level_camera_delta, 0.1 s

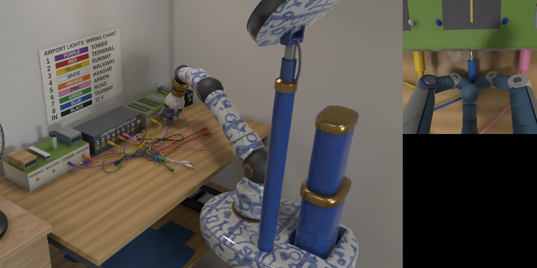R -110 943 1921, -25 96 16, 89 16 42, 10, tips 0 -4 131, 10 9 131, 18 -10 95. Base. Camera 960, 2 46 89, 100 -4 0

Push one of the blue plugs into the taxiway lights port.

R496498502505497508490t500504497i498495498m500500500 B500500500
